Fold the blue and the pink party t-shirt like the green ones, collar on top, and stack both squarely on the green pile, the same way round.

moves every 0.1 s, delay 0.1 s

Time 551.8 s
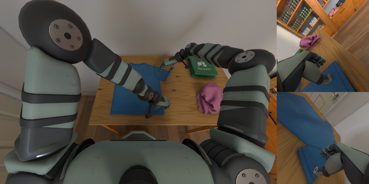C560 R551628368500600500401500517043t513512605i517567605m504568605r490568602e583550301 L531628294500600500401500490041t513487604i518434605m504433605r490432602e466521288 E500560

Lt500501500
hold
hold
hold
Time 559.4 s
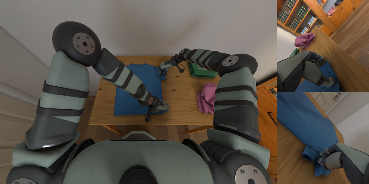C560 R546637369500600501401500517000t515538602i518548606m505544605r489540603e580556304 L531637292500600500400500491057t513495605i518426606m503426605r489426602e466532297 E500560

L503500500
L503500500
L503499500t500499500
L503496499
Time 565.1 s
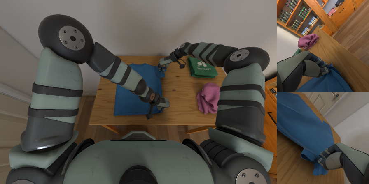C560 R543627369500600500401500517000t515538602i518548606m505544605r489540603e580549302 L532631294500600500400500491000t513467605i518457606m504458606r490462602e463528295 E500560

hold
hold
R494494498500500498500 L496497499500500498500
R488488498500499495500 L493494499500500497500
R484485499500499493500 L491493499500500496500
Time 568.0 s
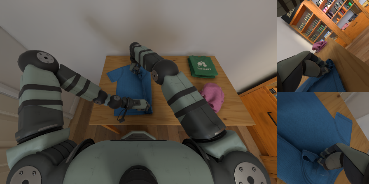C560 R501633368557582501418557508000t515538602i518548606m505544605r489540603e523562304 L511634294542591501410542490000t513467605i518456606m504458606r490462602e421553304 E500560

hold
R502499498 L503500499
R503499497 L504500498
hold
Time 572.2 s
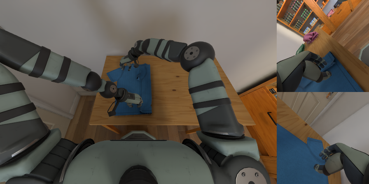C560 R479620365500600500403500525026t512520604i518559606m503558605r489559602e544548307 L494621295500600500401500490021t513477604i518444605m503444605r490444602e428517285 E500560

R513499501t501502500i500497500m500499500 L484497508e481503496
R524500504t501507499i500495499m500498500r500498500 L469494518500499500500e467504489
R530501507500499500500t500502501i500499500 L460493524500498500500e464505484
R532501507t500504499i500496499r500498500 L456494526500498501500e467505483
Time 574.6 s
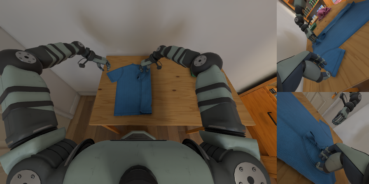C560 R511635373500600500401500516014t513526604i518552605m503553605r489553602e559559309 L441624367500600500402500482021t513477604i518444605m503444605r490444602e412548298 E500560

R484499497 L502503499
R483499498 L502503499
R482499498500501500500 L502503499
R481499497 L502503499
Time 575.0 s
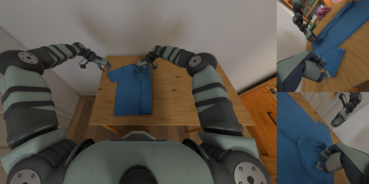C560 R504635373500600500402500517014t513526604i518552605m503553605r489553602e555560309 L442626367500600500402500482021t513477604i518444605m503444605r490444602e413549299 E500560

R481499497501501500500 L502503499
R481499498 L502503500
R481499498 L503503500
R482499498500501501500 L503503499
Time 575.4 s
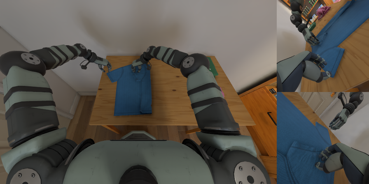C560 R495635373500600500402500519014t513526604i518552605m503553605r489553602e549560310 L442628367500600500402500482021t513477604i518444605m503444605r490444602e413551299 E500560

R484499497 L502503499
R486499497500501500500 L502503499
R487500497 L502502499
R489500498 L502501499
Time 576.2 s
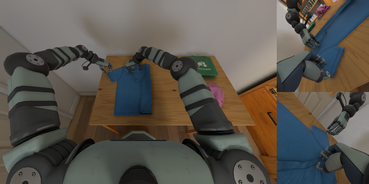C560 R485635372500600500402500520014t513526604i518552605m503553605r489553602e542563309 L443630368500600500402500482021t513477604i518444605m503444605r490444602e414552300 E500560

hold
hold
hold
hold
R500496497 L501499498
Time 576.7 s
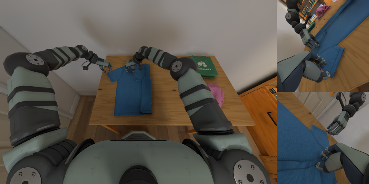C560 R484635373500600500402500520014t513526604i518552605m503553605r489553602e541564309 L443630368500600500402500482021t513477604i518444605m503444605r490444602e414552300 E500560

R499492497t500499500i500501500r500501500
R498490496500499500500 L501499498
R497491495m500501500 L502500498
R497491494500499500500
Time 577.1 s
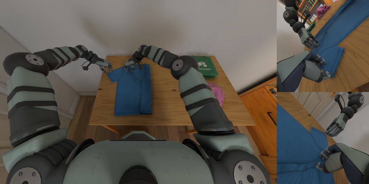C560 R483632372500600500402500519015t513526604i518553605m503553605r489554602e541562309 L443630368500600500402500482021t513477604i518444605m503444605r490444602e414552300 E500560

R497490493500499500500t500499500 L502500499500501500500
R496490491 L502500499
R496491489500499500500t500499500i500501500m500501500r500501500 L502500498
R496491489500498500500 L502500498500501501500
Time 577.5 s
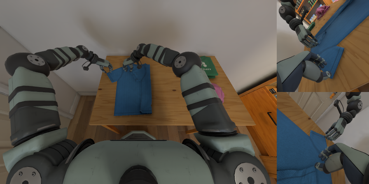C560 R481629369500600500402500518016t513525604i518553605m503554605r489554602e542558308 L443631368500600500401500483021t513477604i518444605m503444605r490444602e414553300 E500560

R495491487
R494491483500498501500e505490498 L502501499500501500500
R494491477t500499500i500501500r500501500e508487498
R494491471500498500500e509483496 L502500498
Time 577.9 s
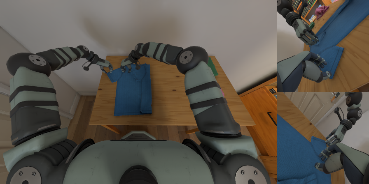C560 R479625363500600500401500515017t513524604i518554605m503555605r489555602e543552307 L444631368500600500401500484021t513477604i518444605m503444605r490444602e415553301 E500560

R493491465m500501500e508480495 L502500498500501500500
R492492460500498500500e508480494 L502500498
R492492457500498500500e507481493 L502500498
R492493455500498500500 L502501498501501500500
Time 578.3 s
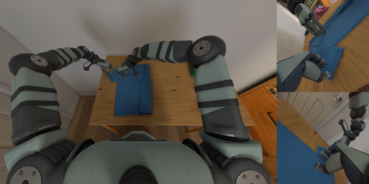C560 R475622348500600500401500513019t512524604i518555605m503555605r489556602e548543305 L444632367500600500401500485021t513477604i518444605m503444605r490444602e415554301 E500560

R493493455500498500500t500499500i500501500 L502501499
R494494456500497500500 L502500499500501500500
R495496458 L502500499
R495498462500498500500 L502500498
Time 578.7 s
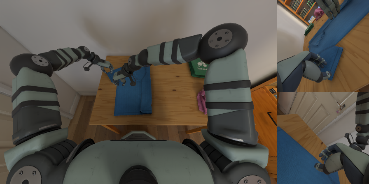C560 R472619329500600501400500509020t512523604i518556605m503555605r489556602e550534301 L445632368500600500401500487021t513477604i518444605m503444605r490444602e415554301 E500560

R496500465500498500500 L502500498500501501500
R497502468 L502500499
R497503470500499500500 L502501499500501500500
R498506471499498500500e498501501 L502501499
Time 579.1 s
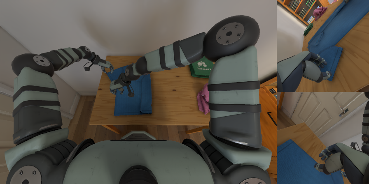C560 R470620315500600501400500507020t512523604i518556605m503555605r489556602e549530298 L445633368500600500401500488021t513477604i518444605m503444605r490444602e416554302 E500560

R498507472
R498509474 L502500499
R499510475500499500500 L502500498500501500500
R499511476 L502500498
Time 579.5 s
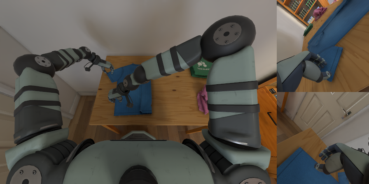C560 R468624304500600500400500506020t512523604i518556605m503555605r489556602e547530298 L445634368500600500401500488021t513477604i518444605m503444605r490444602e416555302 E500560

R499511478500499500500 L502500498
R500511480500499500500
R500511481 L501500499501501500500
R500511483500499501500 L501500499
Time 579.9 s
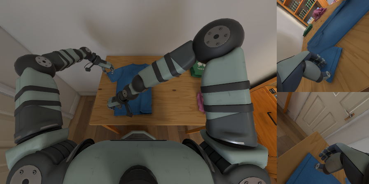C560 R468629295501600500400501504020t512523604i518556605m503555605r489556602e544531299 L446634367500600500401500489021t513477604i518444605m503444605r490444602e416556302 E500560

R500510485 L502500499
R501506490500499500500
hold
R501500499
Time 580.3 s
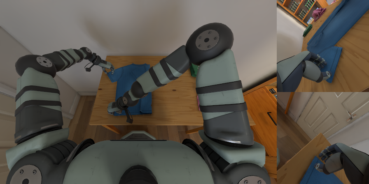C560 R467632290500600500400500503020t512523604i518556605m503555605r489556602e541533300 L446634368500600500401500490021t513477604i518444605m503444605r490444602e416556302 E500560

hold
hold
hold
R500499500
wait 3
R501501500 L501500498
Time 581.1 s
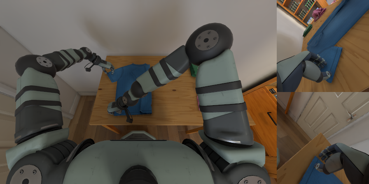C560 R467632290500600500400500503020t512523604i518556605m503555605r489556602e541533300 L446634368500600500401500490021t513477604i518444605m503444605r490444602e416556302 E500560

R501503501 L501501498
R501505501 L500501499
R501505501 L500501499
R501505501 L501502499
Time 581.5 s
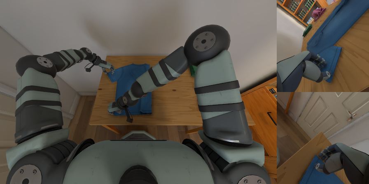C560 R467634291500600500400500503020t512523604i518556605m503555605r489556602e540534300 L446635368500600500401500490021t513477604i518444605m503444605r490444602e416556302 E500560

R501505501 L501502498
R501505501 L501502498
R501505502 L501502498
R501504502 L501502499
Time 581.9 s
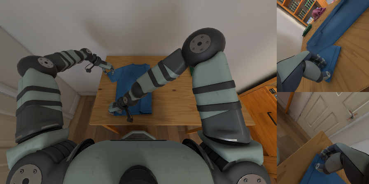C560 R467636292500600500400500503020t512523604i518556605m503555605r489556602e540536301 L446636367500600501401501490021t513477604i518444605m503444605r490444602e416557303 E500560

R501503501 L500502499
L500502498i500499500
Rm500501500
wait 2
R502503500t500503500i500497500m500497500r500496500 L502502499t500497500i500503500m500503500r500504500
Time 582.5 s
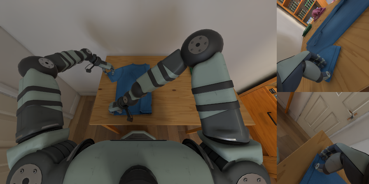C560 R467637293500600500400500503021t513523604i518556605m503556605r489556602e540537302 L446636368500600501400501490021t513477604i518444605m503444605r490444602e416557303 E500560

R503503500t500504500i500496500m500495500r500494500 L503502499t500496500i500505500m500505500r500505500
R505503500i500496500 L504502499i500505500r500505500
R505503500t499504500i500495500m500495500r500494500 L504502498t500496500i500505500m500505500r500506500
R505503500t499504500i500495500m500495500r500494500 L503502498t500496500i500505500m500505500r500505500
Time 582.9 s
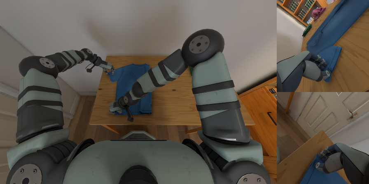C560 R468637293500600500400500503014t513526604i518552605m503551605r489550602e540537302 L447636368500600501401501490013t513474604i518449605m503449605r490449602e417558303 E500560

R505503500i500495500m500495500r500494500 L503502498t500496500i500505500m500505500r500506500
Rt499503500i500495500m500495500r500494500 Lt500496500i500505500m500505500r500506500
R503503500t499503500i500495500m500495500r500494499 L502502499t500496500i500506500m500505500r500506500
Rt499503500i500494500m500495500r500494499 Lt500495500i500506499m500505500r500506500
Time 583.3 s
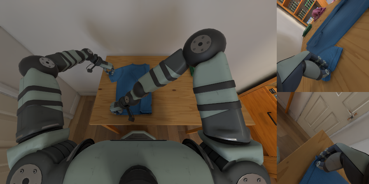C560 R469637293500600500400500503004t513529604i518547606m503546605r489543603e541537302 L447636368500600501401501490004t512471604i518454606m503454605r490456603e417557303 E500560

Rt500504500i500494499m500495500 Lt500495500i500506499m500505500r500505499
Rt500504500i500494498m500494500 L501502498t500494500i500505498m500506500
Rt500501499i500498499m500498499 Lt500493500
Rt501516494i499490496m501495497 Lt500492499r500501500
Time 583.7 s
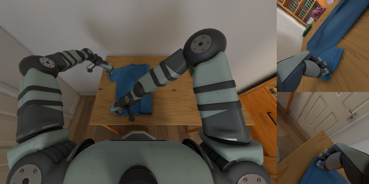C560 R469637293500600500400500503000t513530605i518542605m503541606r489538602e541537302 L448636368500600501400501490000t512469606i518460605m503459606r489461602e417557304 E500560

Rt503530486i497482492m501491495 Lt500491499i500499501
Rt505538478i496477488m501488493 Lt502480492i499506497m501507496
Lt504466483i497516492m502511493
Rt507536478i496479488m502487493 Lt506458474i497522487m503514491
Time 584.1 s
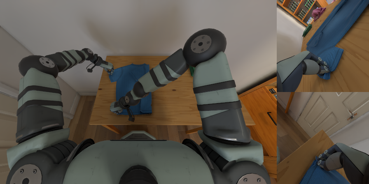C560 R469637293500600500400500503000t511533604i518539604m503542605r489538602e541537302 L448636368500600501400501490000t513464605i518459605m502460606r489462602e417557304 E500560

Lt506461476i496522488
hold
Rm502486493 Lt507467478
hold
R502502500t507536478 L501500499499500501500
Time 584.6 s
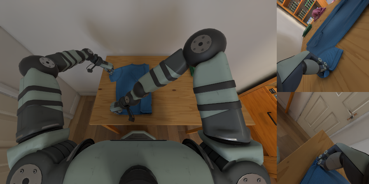C560 R469637293500600500400500503000t511534604i518537604m502542606r489538602e541537302 L448636368501600501400501490000t511457603i518461604m503460606r489462602e417557303 E500560

R503499500500500501500 L502493499499500502500
R503495499500500502500 L504484499500500503500
R504492499500500503500m502485492 L507477499500500503500
R504490498500500503500i497480488 L509475498500500503500
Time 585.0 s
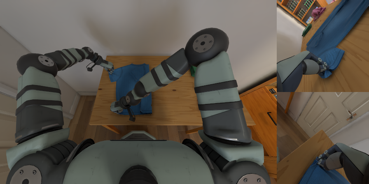C560 R470636293499600500400499503000t511534604i518537604m503543606r489538602e543537302 L448633367498600500401498490000t511457603i518461604m503460606r489462602e418554303 E500560

R505490498500500503500 L511476498500500504500t507471480m502510494
R505490498500500503500 L513477499500500504500
R506491499500500504500i497482488m503483490e517501502 L515477500500500504500t507474482
R506492500500500504500 L515480500500500504500t502512504i500497501m499491503r500496500
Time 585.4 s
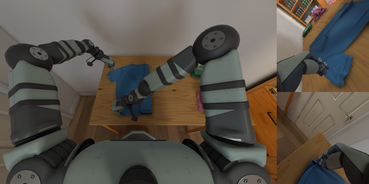C560 R471632292494600500400494503000t508537603i517536603m502544607r489538602e547535301 L452623368493600500401493490000t511451601i518462604m504467602r489462602e422546302 E500560

R505495499 L510488499
L504495499
Lt501500500i499505498m499494503
Ri497482489 Lt501501500i500504498
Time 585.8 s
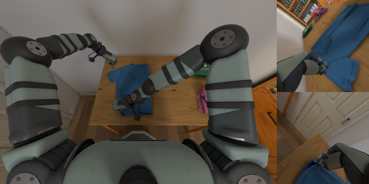C560 R472630292490600500400490503000t509537603i517536603m502544608r489538602e551535302 L456618368489599500401489490000t511454601i519459605m504466601r489459602e424541301 E500560

Lt500505501i500502499m499493504
Rt509533479 Lt500508502i501499500
L501499498t499507502
Lt499506501i501500500m498493504
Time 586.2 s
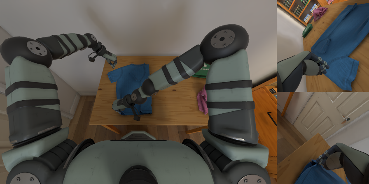C560 R472630292491600500400491503000t508537603i517536603m502544608r489538602e551535302 L456618368489599500401489490000t512454601i519460604m504466601r489458602e425542301 E500560

hold
L499502498t498508502i501498501m498492505r500498500
L496506496500499499500t498516503i501491503m498485505r500491501
L493509494500498498500t497526503i501482503m497477505r500485501
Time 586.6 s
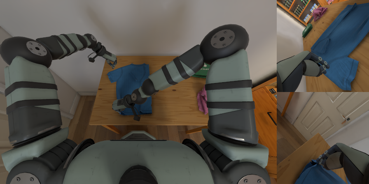C560 R472630292491600500400491503000t508537603i517536603m502544608r489538602e551535302 L455619367489599500401489490000t512454600i520460605m504466601r489457602e425541301 E500560

L492509494500498498500t497529503i502480502m497474505r500483500
L493509495500498498500i501483501m499483502
L494509495500498497500i499492499m500492500
L494508496t501503501i498497499
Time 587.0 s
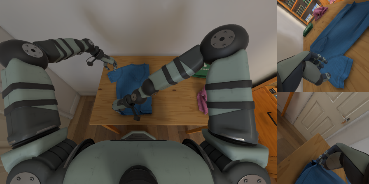C560 R472630292491600500400491503000t508537603i517536603m502544608r489538602e551535302 L452623366493600500401493487029t510481602i522439607m501441605r489440602e421543300 E500560

L495508496501498498500i498500499m501498500
L496508496501498497500i498500499
L497508496500498497500t501500501
L497508497500498498500m501500500
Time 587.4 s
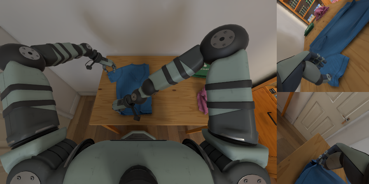C560 R472630292491600500400491503000t508537603i517536603m502544608r489538602e551535302 L450627364497600500401497484032t510483603i519439606m502439605r489439602e417545300 E500560

L498508498500498498500t501500500
L499507498
L501507499t502499501i499500500
L501507499
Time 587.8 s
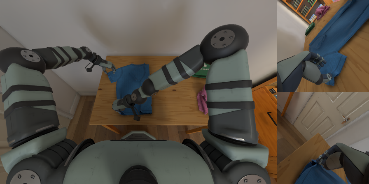C560 R472630292491600500400491503000t508537603i517536603m502544608r489538602e552535302 L449631364500600500402500482032t511483604i519439605m503439605r489439602e415548300 E500560

L501507499
L501507498
L501507498
L501506499
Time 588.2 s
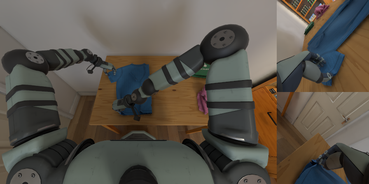C560 R472630292491600500400491503000t508537603i517536603m502544608r489538602e551535302 L449634364500600500402500482031t513482605i518439605m503439605r489439602e416550300 E500560

L501506499
L501505499
hold
Lt499500499
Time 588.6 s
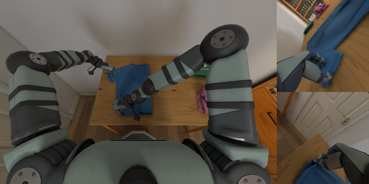C560 R472630292491600500400491503000t509537603i517536603m502544608r489538602e551535302 L449636364500600500402500482031t513482605i518439605m503439605r489439602e416552301 E500560

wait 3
L501501499t500497500i500504500m500503500r500504500
L502501499t500496500i500505500m500505500r500505500
L503500499i500505500r500505500
L504501499t500496500i500506500m500505500r500505500
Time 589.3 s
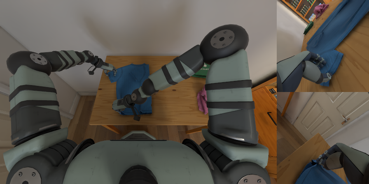C560 R472630293491600500400491503000t509537603i517536603m502544608r489538602e551535302 L449636364500600500402500482027t513481604i518441605m503442605r489442602e416552301 E500560

L504501499i500505500m500505500r500505500
L503500499t500497500i500505500m500504500r500505500
L503501499t500497500i500506500m500505500r500505500
L503501499t500496500i500506500m500505500r500505500
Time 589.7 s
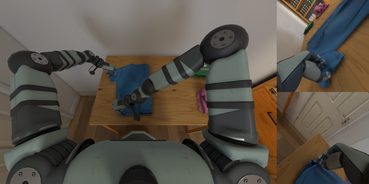C560 R472630293491600500400491503000t509537603i517536603m502544608r489538602e551535302 L451636364500600500402500482018t513478604i518447606m503448605r489447602e417552302 E500560

L503501499t500496500i500506499m500505500r500505500
L503501499t500496500i500506499m500505500r500505500
Lt500496500i500506500m500505500r500506500
Lt500496500m500505500r500506500
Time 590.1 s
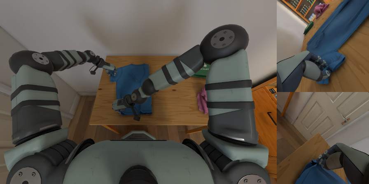C560 R472630293491600500400491503000t509537603i517536603m502544608r489538602e551535302 L452636365500600500402500482008t513474604i518454605m503453605r489453602e417552302 E500560

Lt500495500i500505499m500505500r500506500
Lt500495500i500506498m500505500r500505500
Lt500494500m500505500
Lt500495499i499502499m501502499
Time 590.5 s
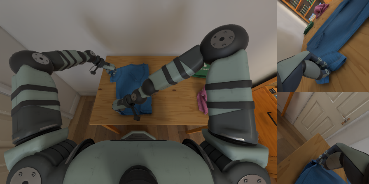C560 R472630293491600500400491503000t509537603i517536603m502544608r489538602e551535302 L452636365500600500402500482001t513472605i518458605m503458606r489460603e417552302 E500560

Lt501487496i499507498m501504498
Lt502480493i498511496m501506497
Lt502479492i498512495m501507497
hold
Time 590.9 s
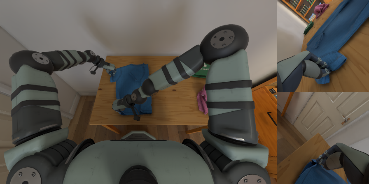C560 R472630293491600500400491503000t509537603i517536603m502544608r489538602e551535302 L452636365500600500402500482000t512471605i517459605m503460606r489462603e417552302 E500560

hold
hold
L501500499
L502496499e498501499
L504492499500500501500
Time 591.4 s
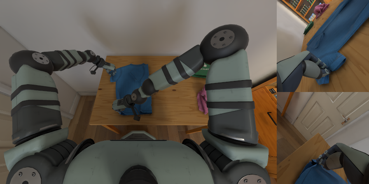C560 R472630293491600500400491503000t509537603i517536603m502544608r489538602e551535302 L452636365499600500402499482000t512471605i514459605m505460606r489462603e417552302 E500560

L505487500500500502500
L506484500500500503500
L507483499500500503500
L506484499500500503500
